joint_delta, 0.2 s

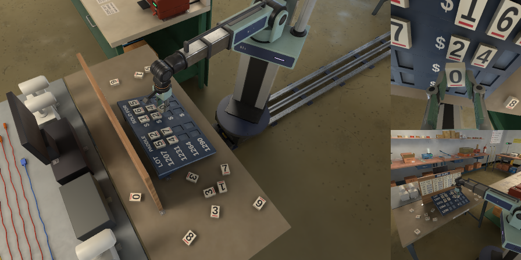R joints 23 92 102 102 -3 -88 -9, 673 -277 122, 5 -7 -100, -24 -97 6, 33. Torso joints 682. Base. Camera 1271 192 1100, -47 -23 -85, -44 90 0

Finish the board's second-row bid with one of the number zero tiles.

R559502503503514520548468 B500500500
